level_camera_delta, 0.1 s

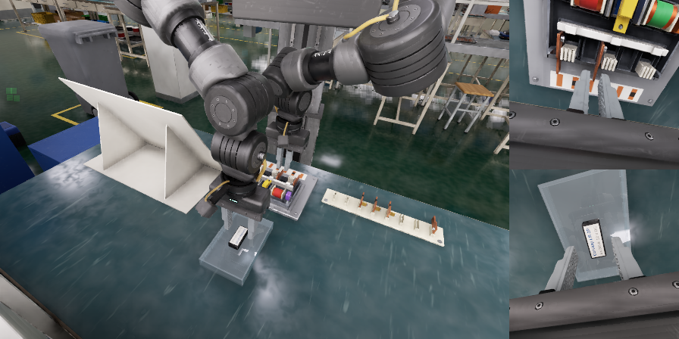R -18 437 342, 0 100 0, -90 0 43, 46. L 99 444 580, 0 100 0, -88 0 47, 13. Base. Camera 502, 2 62 78, 100 -3 0

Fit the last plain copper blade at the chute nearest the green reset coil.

R500500500 L531481486500500500500 B500500500
